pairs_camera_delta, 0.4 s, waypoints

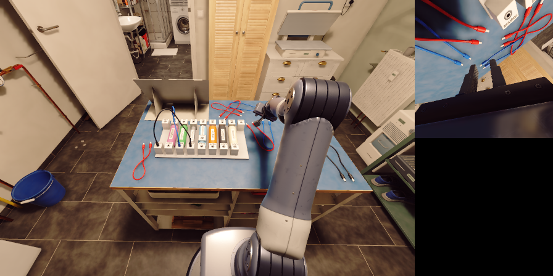R 286 -122 872, 1 4 100, -90 -44 2, 25. Base. Camera 692, 0 -68 -74

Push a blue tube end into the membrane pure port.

position x=+79 y=+5 z=+107 rotation rx=-4.3 ry=+3.0 rz=-21.0 | base forward=+0 left=+0 turn_left=+0.0
